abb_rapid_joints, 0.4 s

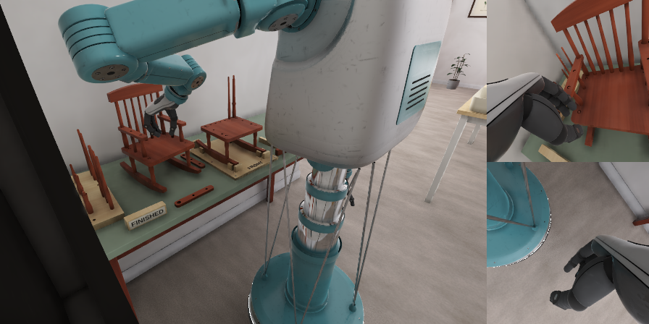R joints -9 27 -46 54 23 -31 25, 36 -299 542, -66 -6 -75, 74 7 -67, 24, tips 15 19 124, 16 74 126, 6 43 74. L joints 64 66 -93 129 22 -84 126, 409 307 945, 16 -14 -98, -68 -74 0, 25, tips 15 -27 124, 24 -67 126, 7 -67 125. Torso joints 394. Base. Camera -310 647 1260, 63 -60 -49, -69 -73 0
T_ROB_R: MoveAbsJ [-9.3,26.8,-45.6,54.0,23.2,-30.9,25.1], vmax, fine, tool0;
T_ROB_R: g_MoveTo 24.4;
T_ROB_R: Set_thumb [15.2,19.4,124.2];
T_ROB_R: Set_index [15.6,74.1,125.7];
T_ROB_R: Set_middle [6.3,43.5,74.5];
T_ROB_L: MoveAbsJ [64.2,65.7,-93.2,129.2,22.3,-84.4,126.4], vmax, fine, tool0;
T_ROB_L: g_MoveTo 25.1;
T_ROB_L: Set_thumb [14.9,-26.9,124.1];
T_ROB_L: Set_index [23.8,-67.3,125.7];
T_ROB_L: Set_middle [6.5,-66.7,125.3];
Set_torso [393.7];
Set_base [0.0,0.0,0.0];

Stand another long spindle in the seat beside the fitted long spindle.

T_ROB_R: g_MoveTo 24.5;
T_ROB_R: Set_thumb [15.0,19.0,125.0];
T_ROB_R: Set_index [15.5,74.3,125.7];
T_ROB_R: Set_middle [6.3,43.5,75.0];
T_ROB_L: MoveAbsJ [55.9,78.3,-94.2,124.3,14.0,-68.9,132.8], vmax, fine, tool0;
T_ROB_L: Set_thumb [14.7,-26.4,124.6];
T_ROB_L: Set_index [23.9,-67.5,125.8];
T_ROB_L: Set_middle [6.7,-67.2,125.2];
Set_base [0.0,-0.1,0.0];
